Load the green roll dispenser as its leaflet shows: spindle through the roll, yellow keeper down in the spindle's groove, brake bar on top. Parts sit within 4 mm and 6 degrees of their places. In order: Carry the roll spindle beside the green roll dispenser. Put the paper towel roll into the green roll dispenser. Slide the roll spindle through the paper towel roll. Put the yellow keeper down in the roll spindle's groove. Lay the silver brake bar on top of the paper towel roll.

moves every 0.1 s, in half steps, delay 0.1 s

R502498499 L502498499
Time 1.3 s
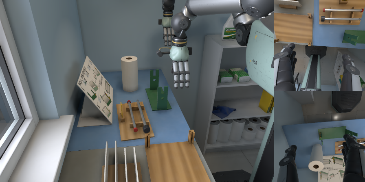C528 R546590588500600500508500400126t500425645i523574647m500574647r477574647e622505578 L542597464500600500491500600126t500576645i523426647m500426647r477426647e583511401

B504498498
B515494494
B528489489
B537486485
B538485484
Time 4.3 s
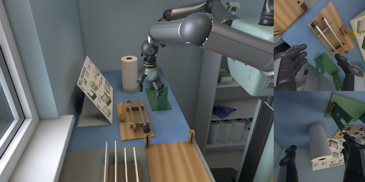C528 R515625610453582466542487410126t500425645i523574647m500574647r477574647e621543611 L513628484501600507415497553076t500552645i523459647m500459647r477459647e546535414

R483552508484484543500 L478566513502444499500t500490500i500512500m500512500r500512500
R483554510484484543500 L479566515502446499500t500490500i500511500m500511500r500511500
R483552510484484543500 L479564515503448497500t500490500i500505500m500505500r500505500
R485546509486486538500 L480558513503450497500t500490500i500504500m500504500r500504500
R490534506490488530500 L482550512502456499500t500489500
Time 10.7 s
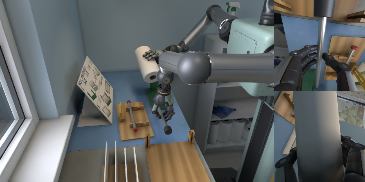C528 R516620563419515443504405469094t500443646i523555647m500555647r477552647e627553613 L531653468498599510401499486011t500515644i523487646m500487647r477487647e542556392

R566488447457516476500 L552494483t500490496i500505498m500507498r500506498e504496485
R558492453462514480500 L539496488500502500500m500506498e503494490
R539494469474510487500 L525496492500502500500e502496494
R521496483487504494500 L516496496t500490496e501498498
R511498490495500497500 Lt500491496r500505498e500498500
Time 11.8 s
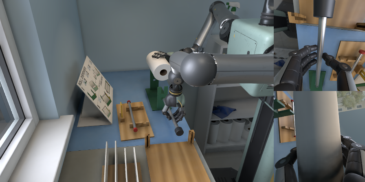C528 R529619553415514449485401499094t500443646i523555647m500555647r477552647e630548612 L540652465499599510401500488011t500516644i523487646m500487647r477487647e543556389

R508530502506502470500
R508546502507502456500
R506558502510502447500
R504566501509500442500
R502570501510500440500
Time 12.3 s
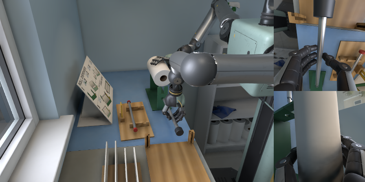C528 R530632554425545452451413494094t500443646i523555647m500555647r477552647e630542610 L540652465499599510401500488011t500515644i523487646m500487647r477487647e543556389

R502572501509500442500
R502570501508500448500 L502498499
R502568501507500456500
R502564499505500472500
R504558499502500486500
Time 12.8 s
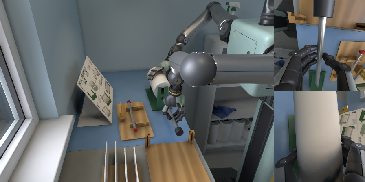C528 R530650554451575456419442491094t500443646i523555647m500555647r477552647e623552612 L540652465499599510401500488011t500515644i523487646m500487647r477487647e543556389

R504542499
R505524497
R503510497 Lt500490496
hold
hold
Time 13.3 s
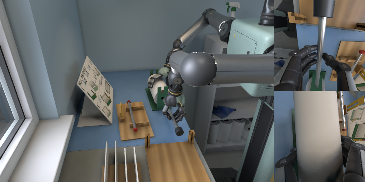C528 R531661554456578456416447490094t500443646i523555647m500555647r477552647e619561613 L540652465499599510401500488011t500515644i523487646m500487647r477487647e543556389

hold
L501502504
L499508510500502500500
L497512520
L494512530498502499500
L496508532
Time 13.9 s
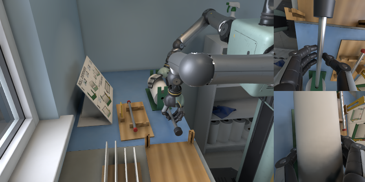C528 R531661554456578456416447490094t500443646i523555647m500555647r477552647e619561613 L539654468499599510401500489011t500516644i523487646m500487647r477487647e541557394

L498500531
L499496527
L499496527
L497498536
L495498548
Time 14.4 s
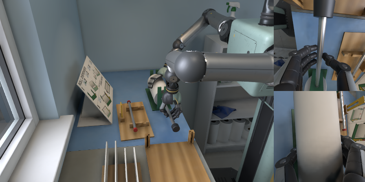C528 R531661554456578456416447490094t500443646i523555647m500555647r477552647e619561613 L538655476500600509401501489011t500516644i523487646m500487647r477487647e540558401

R502498501 L494498562
L493498573
L494498575
L495498573e509496577
L493498573e512496578
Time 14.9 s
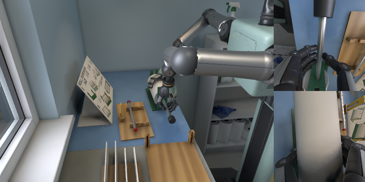C528 R531661554456578456416447490094t500443646i523555647m500555647r477552647e619561613 L536655494500600509401501489011t500516644i523487646m500487647r477487647e540560418

L492496568501500502500e515504574
L496496553
L500496531
L501498511
hold
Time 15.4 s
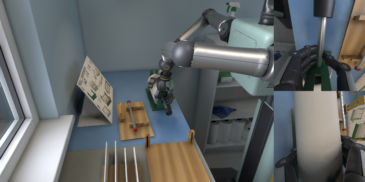C528 R531661554456578456416447490094t500443646i523555647m500555647r477552647e619561613 L535655510499600509401500489011t500516644i523487646m500487647r477487647e543560433

L501496498
hold
L502498499t500493497i500504499m500505498r500504498
Lt500498499i500501499m500502499r500501499
Lt500501500i500499500m500499500r500499500
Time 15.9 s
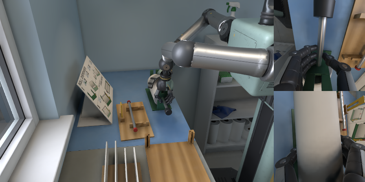C528 R531661554456578456416447490094t500443646i523555647m500555647r477552647e619560613 L535656510499600510401500489012t500516644i523487646m500487647r477487646e544560434

L501496498
Lt500501500i500499500m500499500r500499500
Li500499500m500499500r500499500
Lt500503500i500497500m500497500r500497500
Li500497500m500497500r500497500
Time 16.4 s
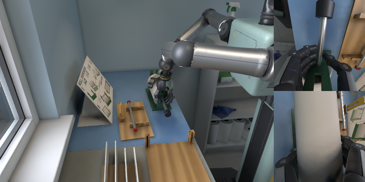C528 R531661554456578456416447490094t500443646i523555647m500555647r477552647e619560613 L534655510499600510401500489015t500518645i523485646m500485647r477485647e544560434

Li500497500m500497500r500497500
Lm500497500r500497500
L503498497m500498500r500498500
Li500499500
L502492492
L504480476
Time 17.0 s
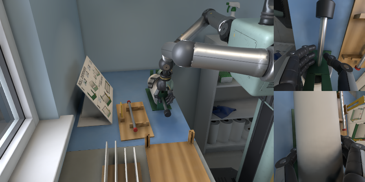C528 R531661554456578456416447490094t500443646i523555647m500555647r477552647e619560613 L534655510499600510401500489021t500520645i523482646m500481647r477481647e544560434

L506468456t500501500
L507470427
L507476403
L506486386
L505494379
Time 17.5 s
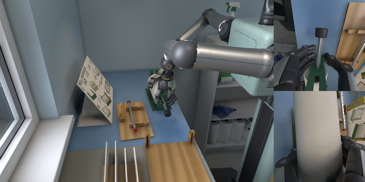C528 R531661554456578456416447490094t500443646i523555647m500555647r477552647e619560613 L535649495499599510401500489022t500521645i523481646m500481647r477481647e541556418

L502506385e505498396
L499516404e509502420
L495530443e506510456
L493538486e499522498
L493530527
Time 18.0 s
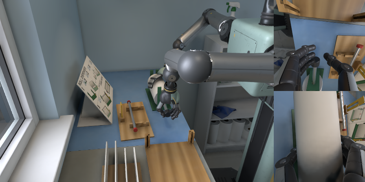C528 R531661554456578456416447490094t500443646i523555647m500555647r477552647e619561613 L535653469499599510401500489022t500521645i523481646m500481647r477481647e541557394

R502496501 L494514552
R502490499 L495502565
R503484497 L494500569
R503480497 L495500567
R502478499 L495498567
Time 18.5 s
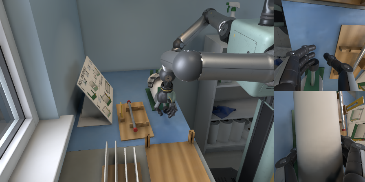C528 R531659554456578456416447490094t500443646i523555647m500555647r477552647e619559613 L532657485499600509401500490022t500521645i523481646m500481647r477481647e540560411

R502484499 L494496561
R502492499 L497498551
L497498541
L497498534
L498498531
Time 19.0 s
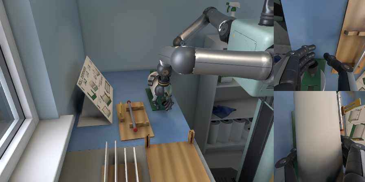C528 R531657554456578456416447490094t500443646i523555647m500555647r477552647e620558613 L531657498499600509401500490022t500521645i523481646m500481647r477481647e541561422

L499498527
L501496521
R502498499 L500498515
R502508499
R502518499 L502498501r500501500
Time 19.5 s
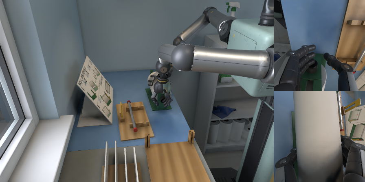C528 R531657554456578456416447490094t500443646i523555647m500555647r477552647e620558613 L530657505499600509401500489022t500521645i523481646m500481647r477481647e542562429

R502524499
R502524501 L502498501500500500500
R502514499
hold
hold
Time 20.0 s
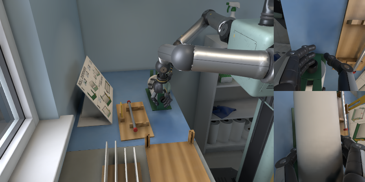C528 R531663554456578456416447490094t500443646i523555647m500555647r477552647e618562613 L530657505499600509401500490022t500521645i523481646m500481647r477481647e542562430

R502498499t500522500i500490501r500495500
Rt500515502i500497501m500490502r500498501
Rt500505503i500515499m500501502r500518499
Rt500490502i500526495m500508501r500539490
Rt500483499i500536488m500511500r500538488
Rt500485498i500531486m500514498r500527488
